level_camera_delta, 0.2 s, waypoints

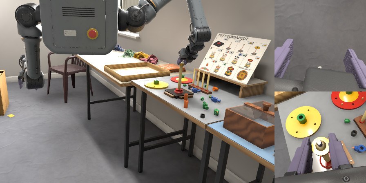R 281 293 1438, -18 64 74, 97 1 23, 31. L -734 546 1608, -13 97 20, 99 11 7, 94. Base. Camera 1300, 1 32 95, 100 -4 0

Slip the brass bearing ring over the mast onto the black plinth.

R500541500500500500469 L500500500 B500500500
